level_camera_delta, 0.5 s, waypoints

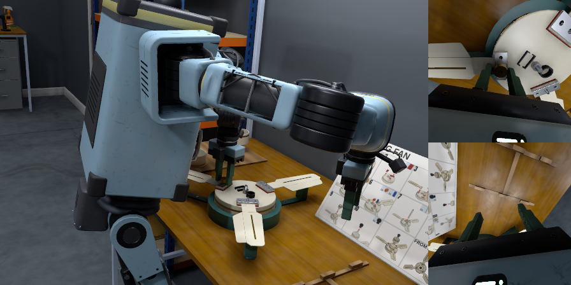R 349 462 908, 0 100 0, -49 0 -87, 74. L 68 569 1260, 0 100 0, 73 0 -69, 33. Base. Camera 668, 2 34 94, 100 -6 0

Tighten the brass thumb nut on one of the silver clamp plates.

R500500500 L500499500500364500500 B500500500
